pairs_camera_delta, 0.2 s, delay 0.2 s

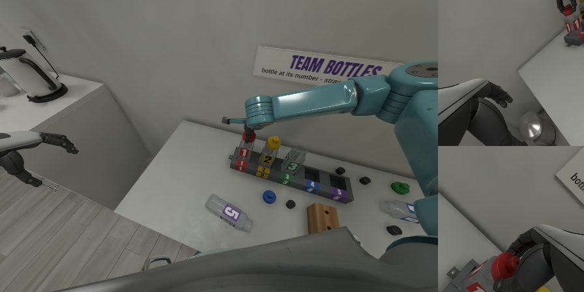R 119 -45 584, 0 62 79, 32 -74 59, 43, tips 15 17 124, 21 75 125, 4 75 126. L -428 49 380, 0 62 79, -26 76 -60, 85, tips 15 3 124, 21 -97 125, 4 -97 125. Base. Camera 621, 0 -62 -78

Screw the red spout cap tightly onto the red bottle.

R: position x=+2 y=+1 z=+2 rotation rx=-0.1 ry=+31.3 rz=+39.1 grip=-15 thumb thumb_x=+3 thumb_y=+26 thumb_z=-6 index index_x=-1 index_y=-17 index_z=-4 middle middle_x=+1 middle_y=-10 middle_z=-2 | L: position x=+0 y=+0 z=+0 grip=-1 thumb thumb_x=+0 thumb_y=+0 thumb_z=+0 index index_x=+0 index_y=+0 index_z=+0 middle middle_x=+0 middle_y=-1 middle_z=+0
